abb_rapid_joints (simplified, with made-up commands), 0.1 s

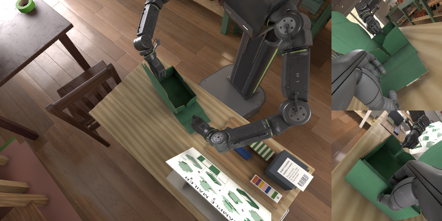R joints 56 41 -74 87 103 -57 -64, 487 -91 41, 0 11 -99, -7 99 11, 0, tips 14 30 104, 14 46 103, 5 38 50, -8 36 47, -18 35 43. L joints 38 54 -56 78 126 -59 -91, 482 231 16, 5 -34 -94, -12 93 -35, 22, tips 14 -14 92, 14 -61 92, 5 -37 62, -8 -34 56, -18 -33 50. Torso joints 731. Base. Camera 704 516 1071, -11 -38 -92, -85 52 -11
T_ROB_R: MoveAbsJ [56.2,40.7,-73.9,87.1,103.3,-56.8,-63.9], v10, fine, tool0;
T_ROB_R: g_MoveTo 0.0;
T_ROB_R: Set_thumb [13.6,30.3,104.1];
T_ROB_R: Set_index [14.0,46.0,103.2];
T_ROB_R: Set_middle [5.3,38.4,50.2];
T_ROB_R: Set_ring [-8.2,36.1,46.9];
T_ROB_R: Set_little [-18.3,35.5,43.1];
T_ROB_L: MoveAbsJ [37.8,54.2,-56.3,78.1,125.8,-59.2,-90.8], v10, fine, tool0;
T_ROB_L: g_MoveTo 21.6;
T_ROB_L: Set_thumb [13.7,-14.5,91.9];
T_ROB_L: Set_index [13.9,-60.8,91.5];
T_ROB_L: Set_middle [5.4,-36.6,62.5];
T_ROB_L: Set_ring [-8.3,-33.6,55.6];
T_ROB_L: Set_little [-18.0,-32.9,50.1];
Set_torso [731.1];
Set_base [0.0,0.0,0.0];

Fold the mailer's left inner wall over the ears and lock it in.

T_ROB_R: MoveAbsJ [55.5,40.1,-74.2,85.7,103.5,-56.6,-65.0], v60, fine, tool0;
T_ROB_R: g_MoveTo 0.3;
T_ROB_R: Set_thumb [17.6,63.4,85.3];
T_ROB_R: Set_index [19.6,20.4,87.4];
T_ROB_R: Set_middle [5.0,37.3,53.2];
T_ROB_R: Set_ring [-8.4,36.4,47.3];
T_ROB_R: Set_little [-18.1,35.6,43.2];
T_ROB_L: MoveAbsJ [38.6,54.7,-55.7,81.4,126.1,-58.7,-87.9], v150, fine, tool0;
T_ROB_L: g_MoveTo 6.6;
T_ROB_L: Set_thumb [13.7,-20.6,89.1];
T_ROB_L: Set_index [13.8,-60.9,91.6];
T_ROB_L: Set_middle [5.1,-36.6,63.0];
T_ROB_L: Set_ring [-8.3,-33.7,56.3];
T_ROB_L: Set_little [-17.8,-32.9,50.8];
Set_base [0.0,-0.1,0.0];
